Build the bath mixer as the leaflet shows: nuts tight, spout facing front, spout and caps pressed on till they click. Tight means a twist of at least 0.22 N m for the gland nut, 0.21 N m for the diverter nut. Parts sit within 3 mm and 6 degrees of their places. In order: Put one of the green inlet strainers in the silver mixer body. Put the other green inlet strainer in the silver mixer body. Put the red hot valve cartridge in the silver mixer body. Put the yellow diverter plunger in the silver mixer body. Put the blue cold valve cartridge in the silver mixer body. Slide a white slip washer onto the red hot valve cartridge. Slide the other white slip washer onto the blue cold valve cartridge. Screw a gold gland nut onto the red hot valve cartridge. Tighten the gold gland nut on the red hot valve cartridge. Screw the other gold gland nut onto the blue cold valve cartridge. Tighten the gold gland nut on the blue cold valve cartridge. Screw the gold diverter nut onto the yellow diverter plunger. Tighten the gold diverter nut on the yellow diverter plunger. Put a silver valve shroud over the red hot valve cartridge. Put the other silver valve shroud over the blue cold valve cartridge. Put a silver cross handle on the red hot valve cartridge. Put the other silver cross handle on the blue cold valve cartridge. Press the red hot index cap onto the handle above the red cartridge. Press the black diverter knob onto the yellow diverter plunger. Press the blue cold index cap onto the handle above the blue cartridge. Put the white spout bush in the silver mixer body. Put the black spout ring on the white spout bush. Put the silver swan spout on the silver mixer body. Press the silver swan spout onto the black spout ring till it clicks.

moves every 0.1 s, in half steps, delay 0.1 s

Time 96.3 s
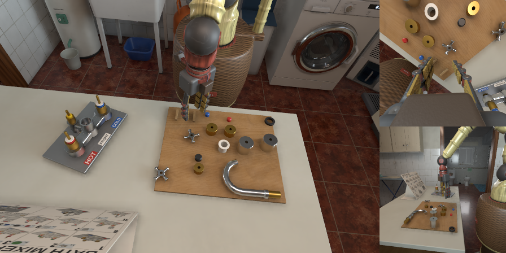C553 R515644373499600507428504431051e527500440

R572520494491474496500
R546524497494484497500
R522524499496492497500
R504520500
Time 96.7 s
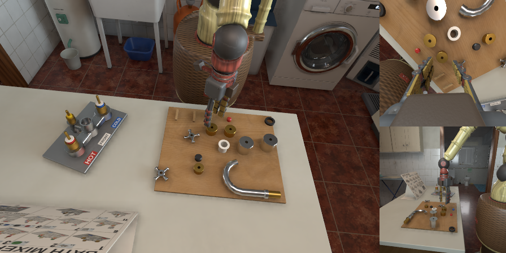C553 R529649372499600501441500419051e533500440

R498510501
hold
hold
hold
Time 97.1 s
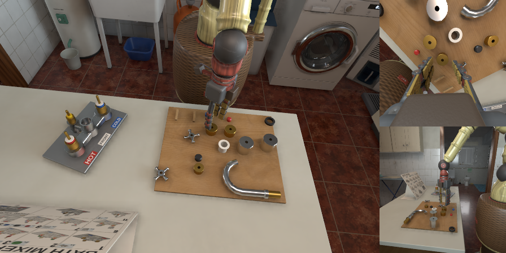C553 R530651372500600500441500419051e533501438

hold
R496498502
R496498500
R496498502
hold
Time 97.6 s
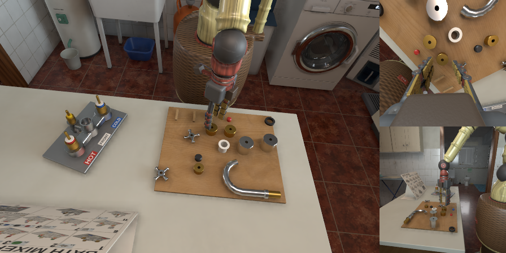C553 R529651372500600500441500419051e533501438

hold
hold
R499512503
R502528504
R502538504
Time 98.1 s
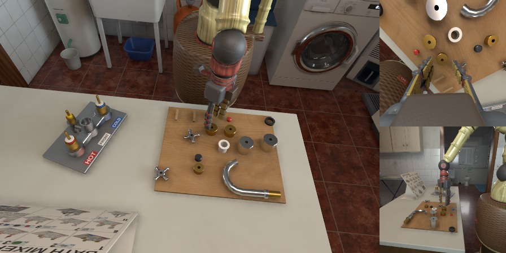C553 R529652372500600500441500419051e533502438

R499536503
R497532504
R499522503
R498510501
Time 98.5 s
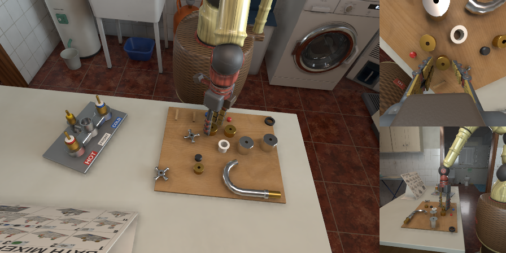C553 R530661373500600501441501419051e533506432

hold
hold
R499496503500500500476
hold
hold
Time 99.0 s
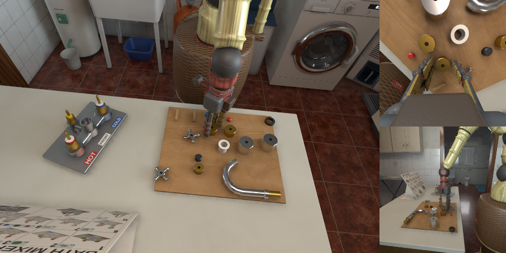C553 R530662373500600501441500419051e533507431

hold
hold
hold
hold
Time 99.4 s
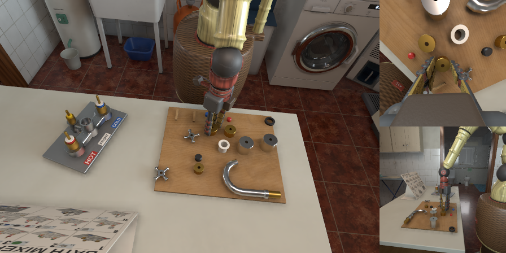C553 R530662373500600501441500419039e533507431

hold
hold
hold
hold
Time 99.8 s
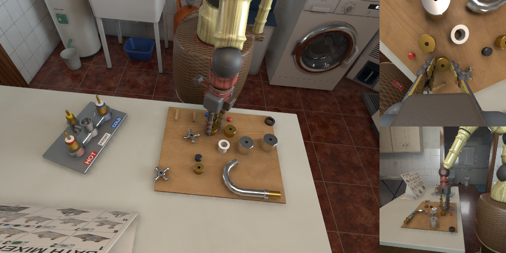C553 R530662373500600501441500419038e533507431

hold
R496482500
R491466500
R475454496500496500500
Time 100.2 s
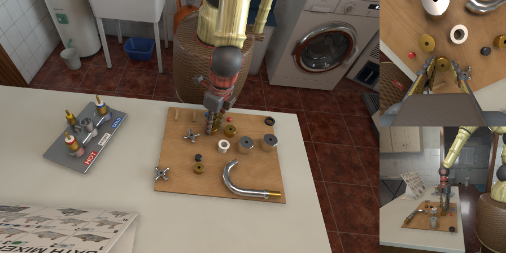C553 R529660372500600500441500419038e533506431

R453450489500490500500
R430458484500480500500
R412468480500468500500
R396470477500462500500
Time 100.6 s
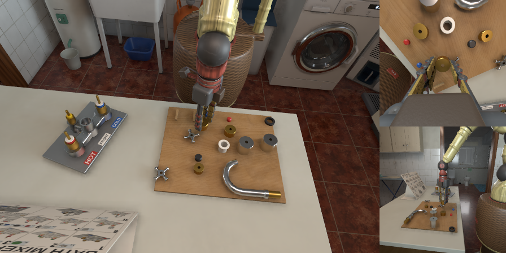C553 R518651369501600500451500413038e529503436

R383464473501462502500
R375462473499460503500
R373464472499460503500
R375464473499460503500
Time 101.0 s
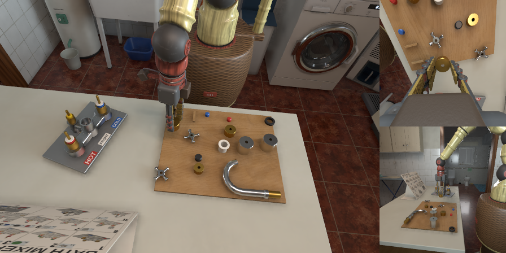C553 R493644363501600500479501402038e519503434

R375462473499460503500
R377462472499460503500
R376462470499460503500
R376464470499460503500
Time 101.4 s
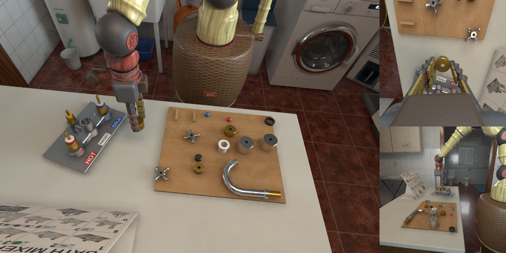C553 R466637356501600501508500400038e508506430

R377464472499462503500
R380462472498462501500
R385462474498462501500
R398468476499468503500
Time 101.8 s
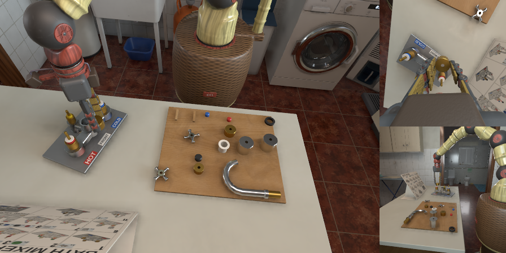C553 R439629350501600500537500407038e495511425

R416474480499472503500
R440482487499478503500
R459490493499486503500
R480502497
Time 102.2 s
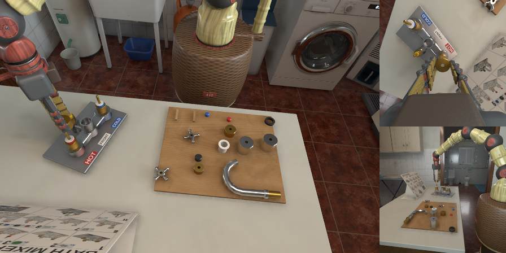C553 R423626346501600501553500415038e485518421

R495510498500498500500
hold
hold
R502496504498500501500
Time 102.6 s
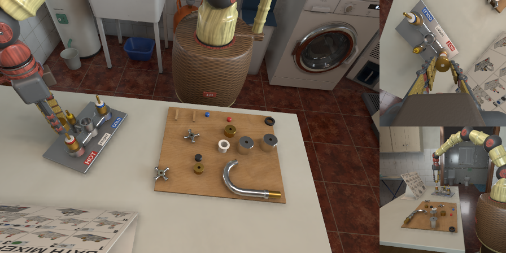C553 R420627345501600501556500417038e483521419

hold
hold
hold
hold
R505494502
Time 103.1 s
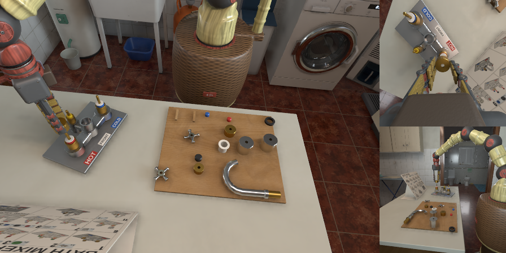C553 R420627345500600500556500417038e483520420

hold
R505494502
hold
hold
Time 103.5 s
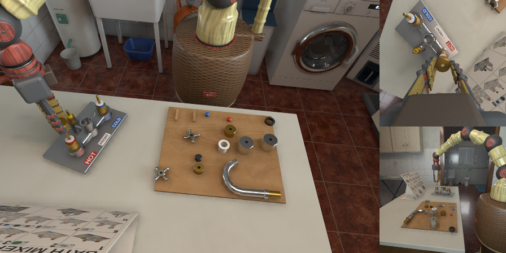C553 R420627345500600500556500417038e484520420

hold
R501504502
R503514501
R503526501
R503530501
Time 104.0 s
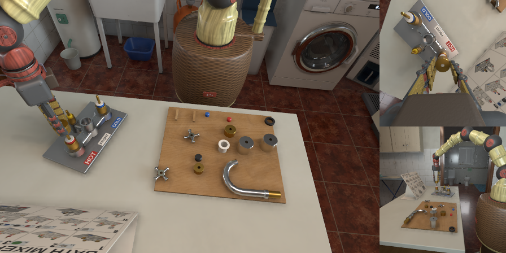C553 R420630345500600500556500417038e483521419

R502524504
R502512504
R502502504
hold
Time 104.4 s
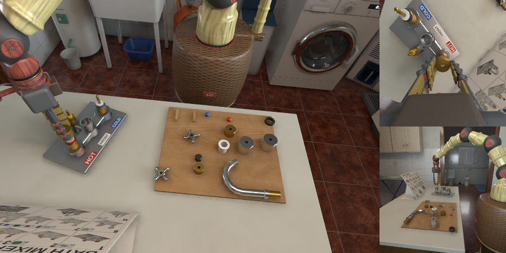C553 R420635345500600500556500417038e482523418

hold
R503496501
R503498501501500502500
R504500503
R504502503
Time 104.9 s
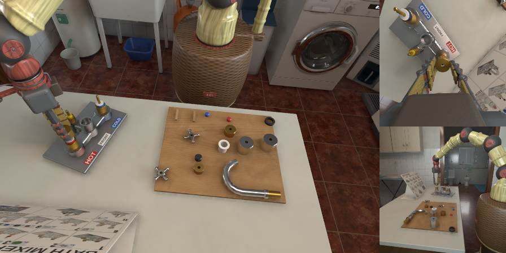C553 R420635345500600500556500417038e482523418

R502504504
R501506502
R501506502
R504506503
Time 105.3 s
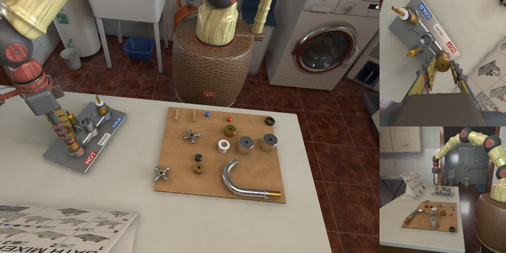C553 R420637345500600501556501417038e482524417

R504506503
R504504503
R501504502
R501506502
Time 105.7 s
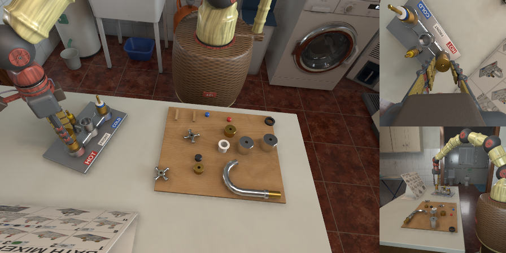C553 R420640345500600501556501417038e482525417

R501506502
R501506502
R502506504
R504506503
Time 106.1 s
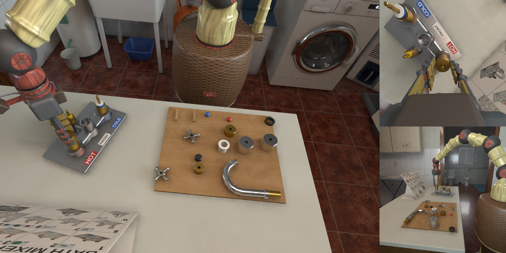C553 R420642345500600501556501417038e481526416

R504506503
R504512503
R504516503
R501496502
